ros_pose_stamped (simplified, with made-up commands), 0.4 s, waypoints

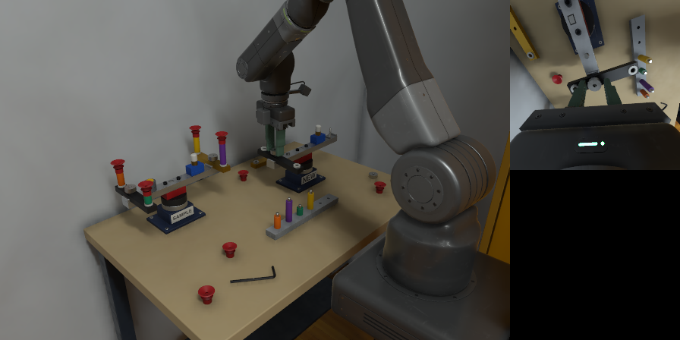R 538 -121 939, 0 0 -100, -98 22 0, 34. Base. Camera -165 622 1380, 65 -62 -44, -70 -72 -2
pose: {position: {x: 0.5382, y: -0.1212, z: 0.9386}, orientation: {x: 0.625, y: -0.781, z: -0.001, w: 0.001}}
gripper: {position: 0.0335}
base: {forward: 0.0000, left: 0.0000, turn_left: 0.000}

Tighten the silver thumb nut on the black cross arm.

pose: {position: {x: 0.5383, y: -0.1211, z: 0.9384}, orientation: {x: 0.899, y: -0.437, z: -0.001, w: 0.001}}
base: {forward: 0.0004, left: -0.0003, turn_left: 0.000}
